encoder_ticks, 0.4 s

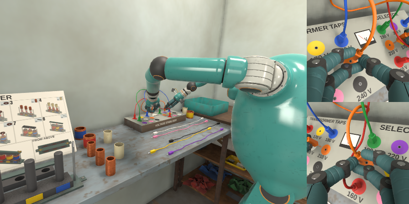R joints 101 43 -115 76 96 -11 132, 664 -66 110, 54 46 -70, 38 -88 -28, 0, tips 0 -8 144, 12 13 147, -12 -3 143. L joints 93 45 -102 73 -74 17 -71, 667 71 109, 51 -51 -69, -46 -84 28, 0, tips 0 9 144, 12 -11 147, -12 3 142. Torso joints 482. Base. Camera -166 860 411, 71 -67 -21, -68 -73 5
3199,2533,745,2911,3141,1925,3550,0,0,-8,144,12,13,147,-12,-3,143,3108,2560,893,2876,1206,2246,1237,0,0,9,144,12,-11,147,-12,3,142,482,0,0,2048

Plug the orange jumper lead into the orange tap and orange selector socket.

3196,2515,710,2901,3092,1966,3620,0,0,6,137,12,-2,140,-12,-9,140,3095,2545,890,2859,1209,2249,1245,0,0,-3,138,12,9,138,-12,6,140,482,0,0,2048
